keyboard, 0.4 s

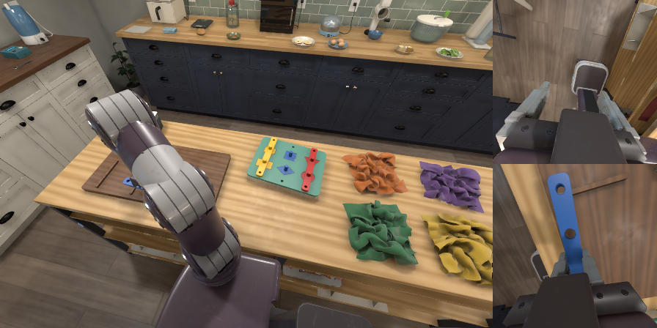R -359 656 408, -12 99 4, 27 0 96, 29. L -415 566 -225, 0 100 0, 21 0 98, 94. Base. Head -78 51. Camera 752, 0 78 62, 100 0 0

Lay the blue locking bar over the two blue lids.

R> d86 r20 w27 e15 l1 x9
